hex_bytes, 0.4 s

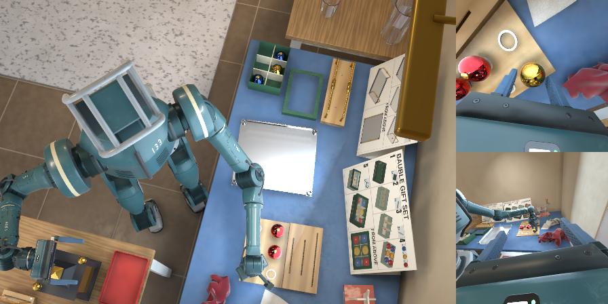R -463 1395 122, 100 7 -5, -4 -6 -100, 110. L 79 1746 122, 1 100 0, -87 1 -49, 60. Base. Camera 1802, 0 95 32, 100 0 0

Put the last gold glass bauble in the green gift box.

800800800800800800000800800800800800800833800800800
